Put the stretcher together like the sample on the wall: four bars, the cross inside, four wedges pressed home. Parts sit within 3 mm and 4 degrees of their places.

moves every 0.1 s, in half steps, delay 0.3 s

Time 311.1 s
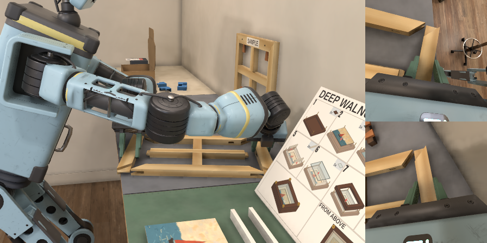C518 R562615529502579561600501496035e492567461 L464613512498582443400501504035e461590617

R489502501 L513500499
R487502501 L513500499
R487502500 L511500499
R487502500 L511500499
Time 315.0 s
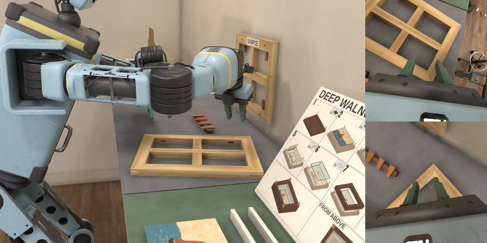C518 R544594550519594528579503438038e496548470 L487591549520582446406501467048e458579648

R470504569488548521500 L540498587500470500500
R469508567489544518500 L537502586500470500500
R471514562490540516500 L539502585502472499500e463488548
R478524552491534515500 L539504585502472499500
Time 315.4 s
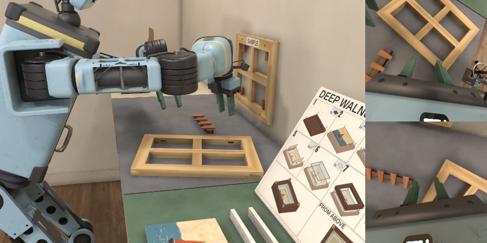C518 R537594565512599511551503414035e498544492 L495588568531582451415500447048e451577660

R484536538494524511500 L540504587500470500500
R490546522496514506500 L538504584500470500500
R497544508499506503500 L532502575500474500500
R499536503 L526502561500480500500
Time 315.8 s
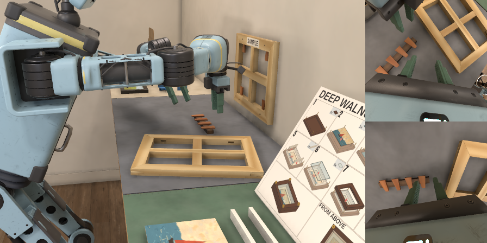C518 R532598578502600501525501403035e495546509 L503589587541582460429500429048e442575670

R500524500500500500500 L518502540500486500500
R500510500 L511502524500492500500
hold
L501500502
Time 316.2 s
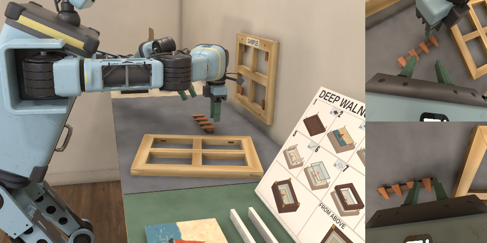C518 R531607580500600500521500402035e495550511 L510589603547582467443500418048e437574674

hold
hold
hold
R503508501
R504516500498500501500
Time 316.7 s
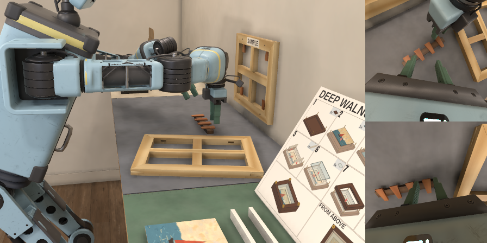C518 R531607580500600500521500402035e495550511 L511589605548582468445500417048e437574675

R503524501
R501528502
R501524502
R500514500
R500506500
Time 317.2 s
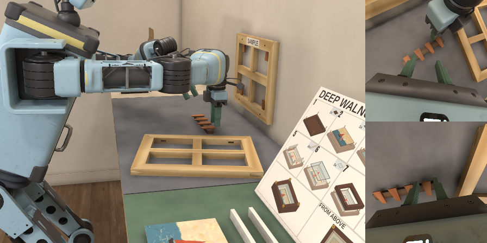C518 R531611580499600499521499402035e494552513 L511589605548582468445500417048e437574675

hold
hold
R500500500500500500493
hold
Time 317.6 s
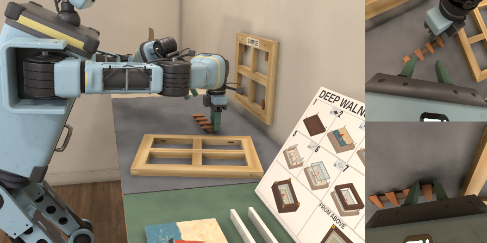C518 R531614580500600499521499402035e494553513 L511589605548582468445500417048e437574675

hold
hold
R500500500500500500484
hold
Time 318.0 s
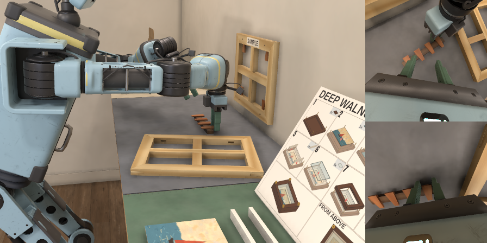C518 R531614580500600499521499402028e494553513 L511589605548582468445500417048e437574675

hold
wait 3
R500492500 L505500496
R500482500 L508500490500504500491
R500470496500504500500 L515502480500508500500
